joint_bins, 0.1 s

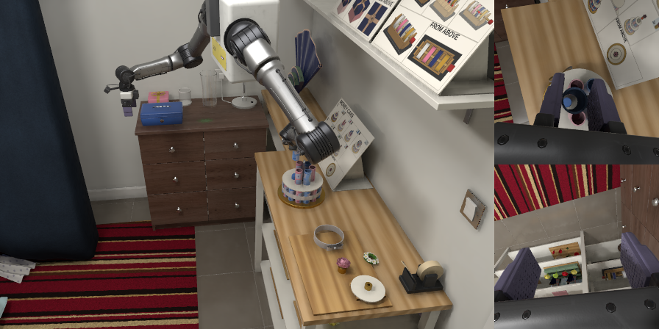R joints 9 47 -19 91 -132 86 28, 432 -446 241, 0 0 -100, -24 -97 0, 94. L joints -29 55 -86 126 14 -32 124, -201 118 260, -43 -63 -64, -83 56 0, 29. Torso joints 703. Base. Camera 434 1455 1098, -25 -80 -54, -95 30 0

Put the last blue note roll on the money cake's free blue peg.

128 128 128 128 128 128 128 255 132 125 126 120 134 133 125 62 128 128 128 128
